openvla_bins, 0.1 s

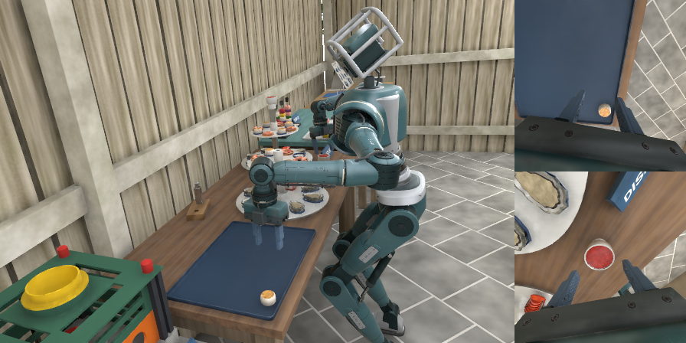R 326 -106 1848, 16 97 18, 92 -21 34, 78. L 32 192 1033, 10 93 36, 86 10 -50, 54. Base. Camera 1446, -10 -93 -35

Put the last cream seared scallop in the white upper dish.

128 128 128 128 128 128 181 126 141 115 127 134 128 126 128 128 128
